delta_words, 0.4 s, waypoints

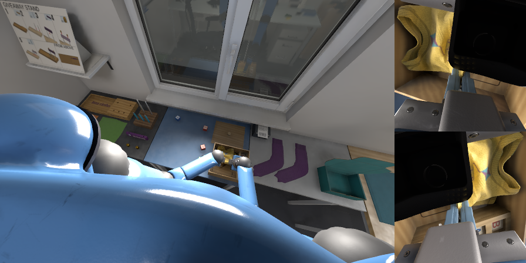R 244 926 251, -4 96 27, 25 -25 93, 8. L 151 926 276, 18 96 21, -26 25 -93, 7. Base. Camera 986, 0 88 48, 100 0 0

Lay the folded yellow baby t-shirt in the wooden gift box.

R left 4 down 7 near 17 tipnear 4 tipleft 1 open 1 L left 5 down 6 near 17 tipnear 4 tipleft 1 close 3 B500500500
